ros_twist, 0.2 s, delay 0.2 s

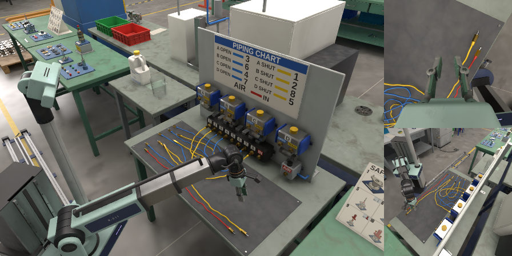R 679 370 126, 25 -4 -97, -18 -98 0, 28. Base. Camera 750 -449 1125, -27 75 -61, 95 31 -4

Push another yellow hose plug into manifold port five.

twist: {linear: {x: 0.028, y: -0.124, z: -0.120}, angular: {x: 0.00, y: 0.01, z: -0.58}}
gripper: {position: 0.028}
cmd_vel: {linear: {x: 0.000, y: 0.000}, angular: {z: 0.00}}
